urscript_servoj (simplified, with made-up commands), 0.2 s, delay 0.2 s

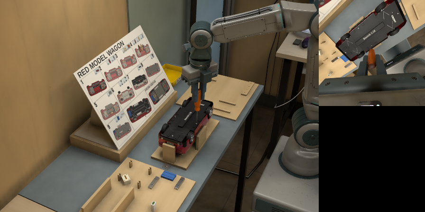R joints -19 -1 2 108 0 73 52, 411 136 213, 1 0 -100, -50 -86 0, 17. Torso joints 368. Camera -48 1219 983, 40 -72 -57, -88 -48 -2
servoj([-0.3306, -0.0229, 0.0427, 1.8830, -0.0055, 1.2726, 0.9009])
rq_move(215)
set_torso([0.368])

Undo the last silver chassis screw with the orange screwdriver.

servoj([-0.3371, -0.0251, 0.0336, 1.8909, -0.0060, 1.2659, -0.0975])
rq_move(254)
